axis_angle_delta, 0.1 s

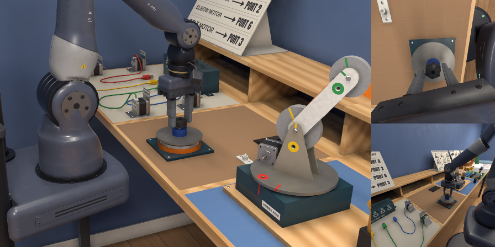R 345 -46 77, 0 0 -100, -100 -4 0, 43. Camera -447 -1011 573, 60 71 -38, 77 -63 3

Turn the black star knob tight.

position: 0.1 0.0 0.0; rotation: -0.02 -0.01 1.00 24.5
